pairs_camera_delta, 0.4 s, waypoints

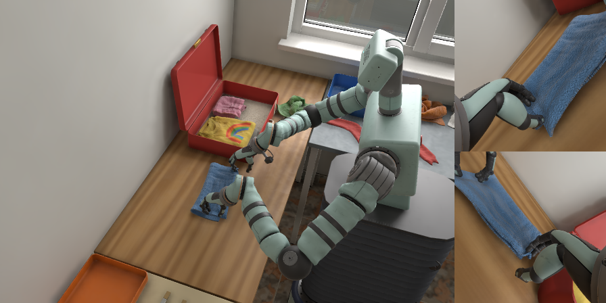R 53 66 1643, -4 74 67, -99 -14 9, 36, tips 13 15 104, 18 64 105, 3 64 105. L -45 207 1498, -5 74 67, 92 30 -26, 29, tips 13 -18 105, 18 -60 105, 4 -60 105. Base. Camera 1171, 4 -74 -67

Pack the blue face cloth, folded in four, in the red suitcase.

R: position x=+3 y=+8 z=-6 grip=+11 thumb thumb_x=+0 thumb_y=-6 thumb_z=+0 index index_x=+0 index_y=+5 index_z=+0 middle middle_x=+0 middle_y=+5 middle_z=+0 | L: position x=+0 y=+2 z=+1 rotation rx=-0.1 ry=+0.1 rz=-0.1 grip=+1 thumb thumb_x=+0 thumb_y=+0 thumb_z=+1 index index_x=+0 index_y=-2 index_z=+0 middle middle_x=-1 middle_y=+0 middle_z=+1 | base forward=+0 left=+0 turn_left=+0.0
